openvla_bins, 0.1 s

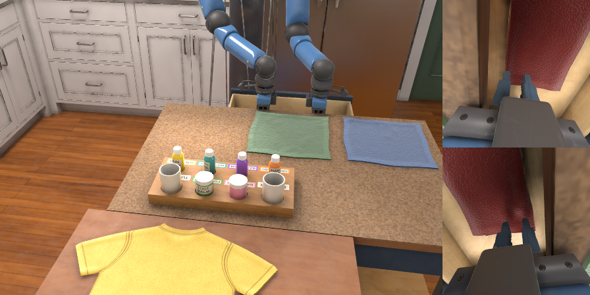R 161 -106 1579, 1 82 57, -16 56 -81, 22. L 359 -90 1552, 0 82 57, 16 -56 81, 22. Base. Camera 1541, -1 -82 -57

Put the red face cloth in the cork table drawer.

128 127 127 128 128 128 60 128 127 127 128 128 128 61 128 128 128
